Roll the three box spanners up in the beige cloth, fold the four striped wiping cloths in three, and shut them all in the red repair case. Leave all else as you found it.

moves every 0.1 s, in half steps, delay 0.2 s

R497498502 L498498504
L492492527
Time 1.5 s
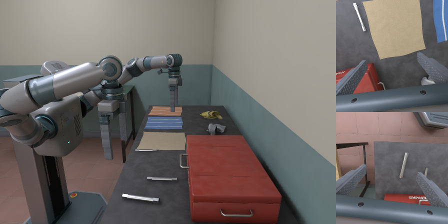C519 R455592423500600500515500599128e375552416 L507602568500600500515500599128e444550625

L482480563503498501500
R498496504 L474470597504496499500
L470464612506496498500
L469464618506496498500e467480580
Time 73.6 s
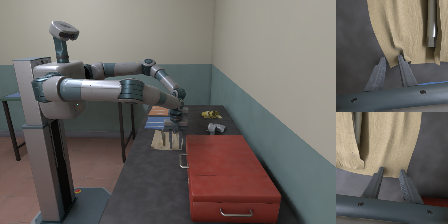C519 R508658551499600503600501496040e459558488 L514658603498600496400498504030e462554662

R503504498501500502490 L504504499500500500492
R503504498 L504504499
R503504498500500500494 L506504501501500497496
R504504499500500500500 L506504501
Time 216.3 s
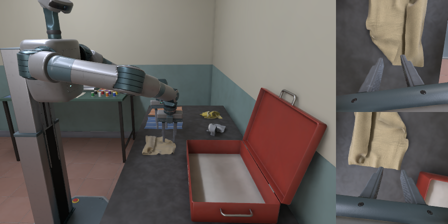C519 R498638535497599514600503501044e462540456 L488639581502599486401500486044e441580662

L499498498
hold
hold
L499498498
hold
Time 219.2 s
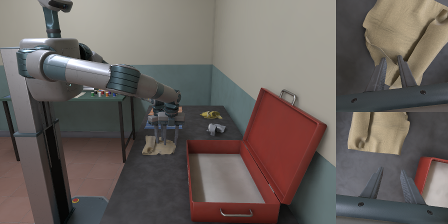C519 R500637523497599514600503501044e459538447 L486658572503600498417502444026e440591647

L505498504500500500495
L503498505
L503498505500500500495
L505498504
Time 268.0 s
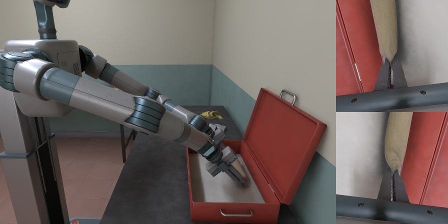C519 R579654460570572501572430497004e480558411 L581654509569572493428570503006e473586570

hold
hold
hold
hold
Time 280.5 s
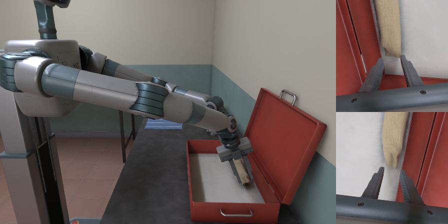C519 R576641454537593502593463496040e483544411 L578641514537593495407537504043e483568565

R426434504501500519500 L427434506501500519500
R428438505501500519500 L428438508501500519500
R446456503 L447454504
hold
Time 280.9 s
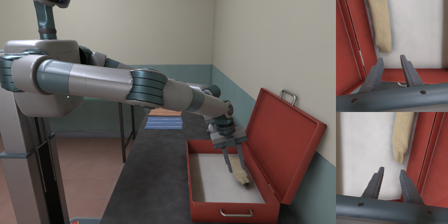C519 R565630454528596502596472496040e483534403 L567630515528596495404528504043e483565573

R488492501501500504500 L490492500501500504500
L497498499
hold
hold
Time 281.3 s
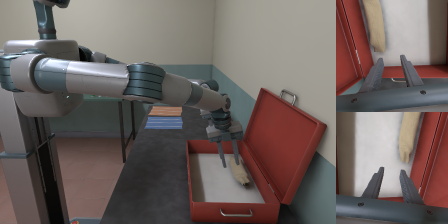C519 R562627454525597502597476496040e482532402 L564627515524597496403524504043e483564574

hold
R466486504501500504508e499486496 L464488498501500504505
R436478509500500510514 L436480495500500510511
R413470511500500514500 L412472492500500514500
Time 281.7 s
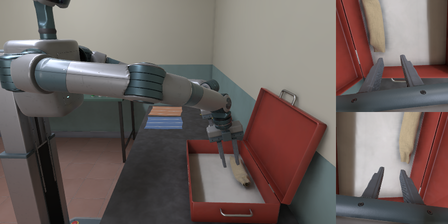C519 R559626454523597502597477496054e482531401 L561626515523597496403523504054e483564575

R404470512501500516506 L405468492501500516506
R404468512501500516500 L402468491501500516500
R404470512501500516500 L402470491501500516500e495508518
R401478511500500514500e489476476 L400478495500500514500e490516521
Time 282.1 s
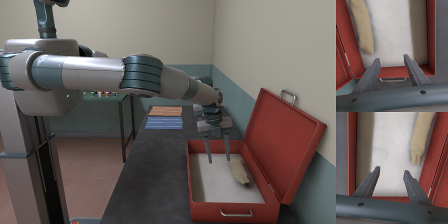C519 R546622456516599503599484496060e480525395 L548622513516599496401516504060e481563580

R397486512501500512500 L395486499501500512500
R393492510500500510500 L391492504502500511500
R390494509500500510500 L389496503501500509500
R391496506498500508500 L390496502501500509500
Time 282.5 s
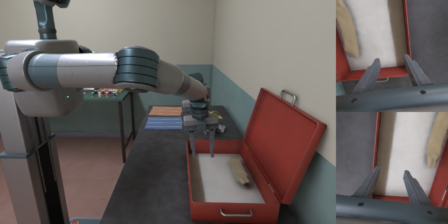C519 R529619458509600503599491496060e478521390 L531619513509600496401509504060e479566585

R392496508498500508500 L390496502501500509500e490496531
R390496509498500508500 L390496502502500511500e495482532
R391496511500500510500e493490486 L391496504e500468532
R390496509e492490488 L389496503501500509500e496480527
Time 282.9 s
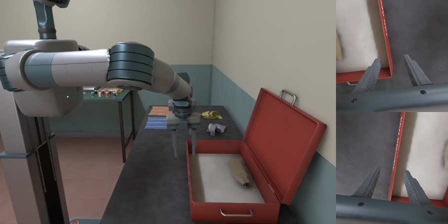C519 R511619459505600502600495496060e476518385 L513619513505600497400505504060e476567592

R397496509500500507500e494490492 L395496501501500509500
R427496506499500506500e498496497 L423496501
hold
hold
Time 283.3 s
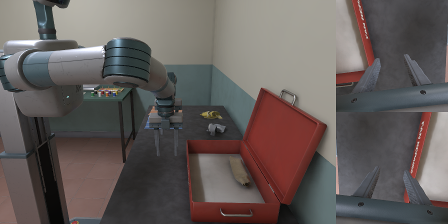C519 R493618460501600502600499496060e474516383 L495618513501600498400501504060e475565596

R496500501 L496500501
R497500499501500502500
hold
hold
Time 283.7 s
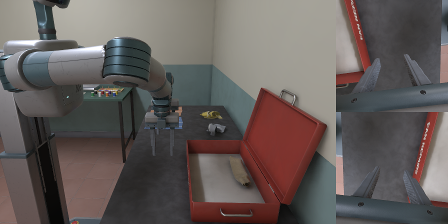C519 R493618460500600501600500496060e474516383 L494618513500600498400500504060e475565596

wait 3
R498500501 L500498500
hold
hold
L499498498
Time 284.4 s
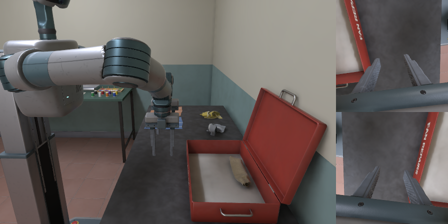C519 R493618460500600502600500496060e474517383 L495618513500600498400500504060e475565596

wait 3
B500501500
B500506500
B500513500
B500520500
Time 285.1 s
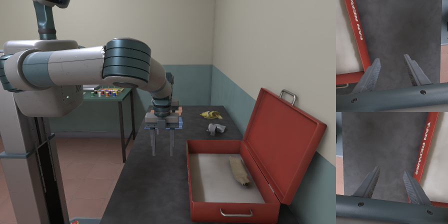C519 R493618461500600502600500496060e474517384 L495618513500600498400500504060e475565597

B500527500
B500534500
B500540500
B500545501
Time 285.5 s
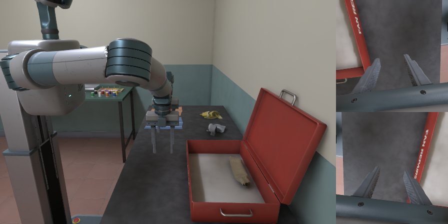C519 R493618470500600502600500496060e475517395 L495618522500600498400500504060e476565607

B499550501
B499556500
B500560500
L498498504500500500500 B500564501
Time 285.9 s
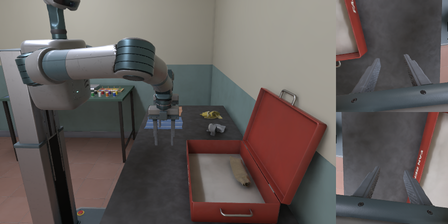C519 R494619490500600502600500496060e476517416 L496618542500600498400500504060e476565629

B500567501
B499570500
B499572500
B499574501
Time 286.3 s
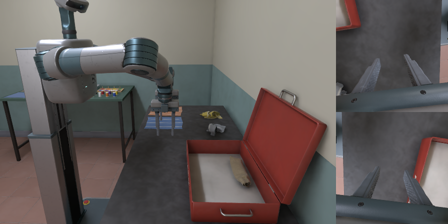C519 R495618518500600502600500496060e477517444 L497618570500600498400500504060e477565657

B500575501
B500575501
B500574500
B500573500
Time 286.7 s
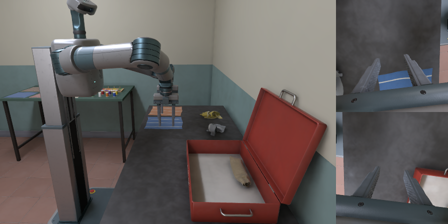C519 R496618549500600502600500496060e478517476 L497618602500600498400500504060e478565689

B499571500
B499568501
B500565501
B500562501
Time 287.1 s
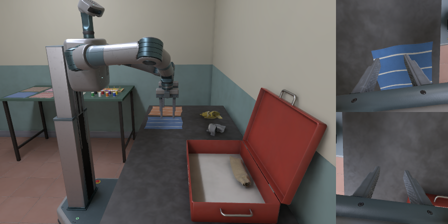C519 R497618580500600502600500496060e479517507 L499618633500600498400500504060e479565719

B500557500
B500552500
R498498497 B500547500
B499542500
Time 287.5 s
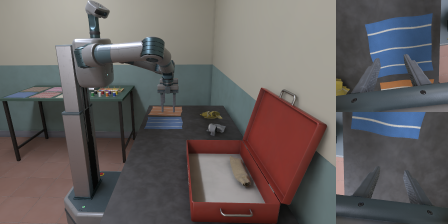C519 R498618607500600502600500497060e480517532 L499618659500600498400500504060e480565744

B499536500
B500529501
B500522501
B500516500
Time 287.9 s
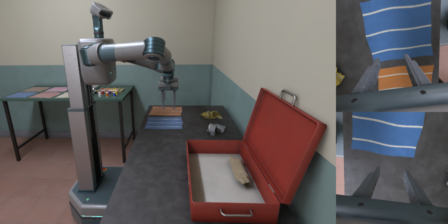C519 R498618624500600502600500497060e481517548 L500618677500600498400500504060e480565760

B500509500
hold
hold
hold
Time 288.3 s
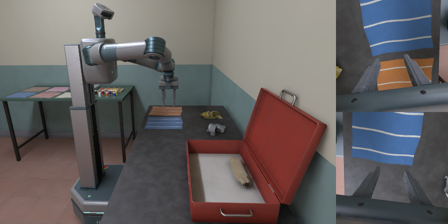C519 R499618630500600502600500497060e481517552 L500618682500600498400500504060e480565764

hold
hold
R499532503 L498532501
R501566502500500500497 L500566500500500500497
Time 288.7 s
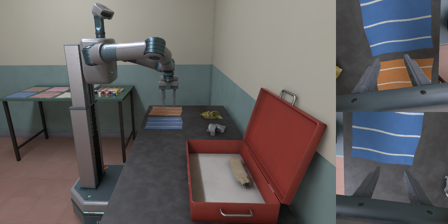C519 R498618629500600502600500497060e481517552 L500618682500600498400500504060e480565764

R503594501 L500594500
R504600499 L504600499
R503602501e512568521 L503602501499498498500e484532498
R502600503 L500602500e476550497
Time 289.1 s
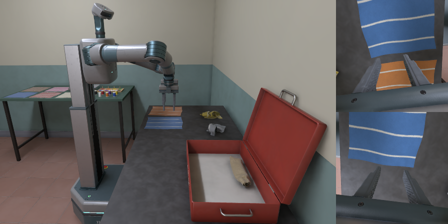C519 R499629629499600502600501497057e482526554 L500629682499600499400500503057e477571764

R502600503501498497500 L500600500
R501596502 L498598501
R500572500 L501572502
R500546500 L500546500
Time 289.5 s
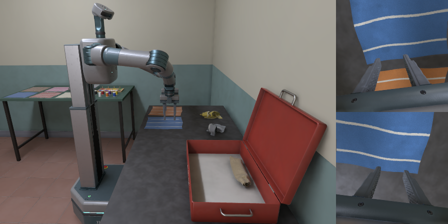C519 R500647630500600502600500497057e484537558 L501647682500600498400500503057e473579763

R500526500 L500524500
R498518501500500500500 L497520499
R497518499 L497518499
R498516501 L498516501
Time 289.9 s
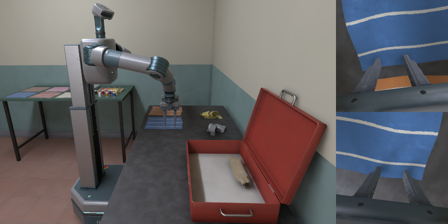C519 R500656630500600502600500498057e484543559 L501656682500600498400500503057e472582763

R499512498 L498510501
hold
R497502499500500500497 L498504501500500500497
hold
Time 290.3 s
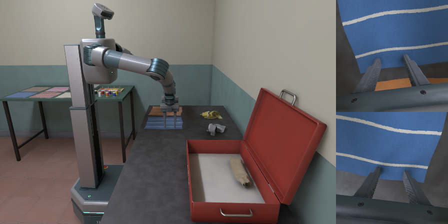C519 R500658630500600502600500498057e484544559 L501658682500600498400500503057e471583762

hold
hold
hold
R497502499500500500495 L500502500500500500495
hold
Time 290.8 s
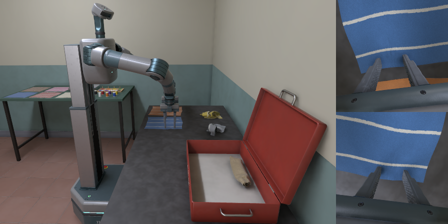C519 R500658630500600502600500498054e484544559 L501658682500600498400500503054e471583762

hold
hold
R497502499500500500494 L497502499500500500494
hold
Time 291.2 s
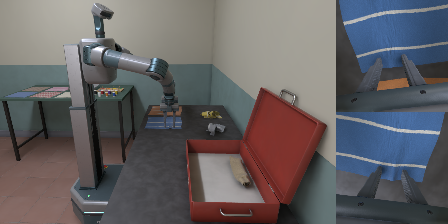C519 R500658630500600502600500498050e484544559 L501658682500600498400500503049e471583762

hold
hold
R497502499500500500494 L498502501500500500494
hold
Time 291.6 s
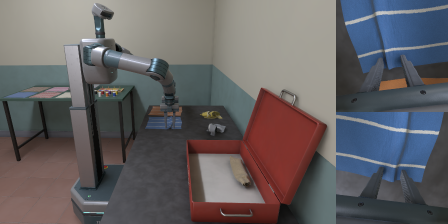C519 R500658630500600502600500498044e484544559 L501658682500600498400500503044e471583762

hold
hold
R498502501500500500494 L498502501500500500494
hold
hold
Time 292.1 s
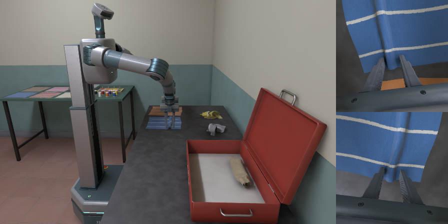C519 R500658630500600502600500498032e484544560 L501658682500600498400500503032e471583762

hold
R497502499500500500494 L497502499500500500495
hold
hold
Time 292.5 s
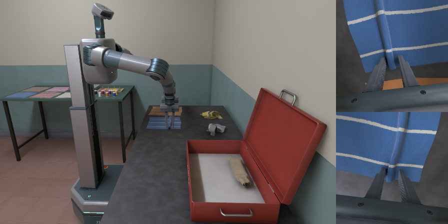C519 R500658630500600501600500498026e484544560 L501658682500600498400500503027e471583762

hold
R497502499500500500495 L498502501500500500494
hold
hold
hold
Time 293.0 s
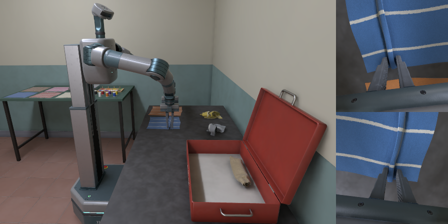C519 R500658630500600501600500498022e484544560 L501658682500600498400500503021e471583762

R497502499500500500493 L500502500500498500494
hold
hold
hold
R499502498500500500495 L498502501500500500495
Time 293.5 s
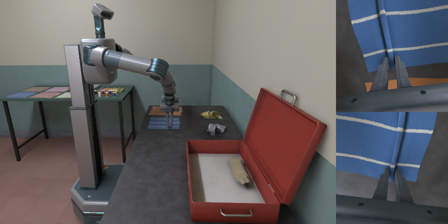C519 R500658630500600501600500498015e484544560 L501658682500600498400500502015e471583762

hold
hold
hold
R497502499500500500495 L497502499500500500495
hold
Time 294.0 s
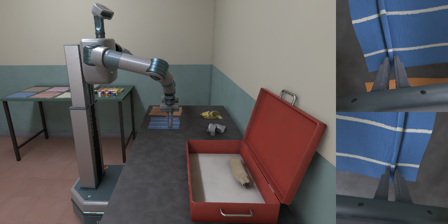C519 R500658630500600501600500498012e484544560 L501658682500600498400500502012e471583762

hold
hold
R497502499500500500495 L498502501500500500495
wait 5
R497492499 L497494499
R494482499 L496484501
R494474499e501478494 L494474502
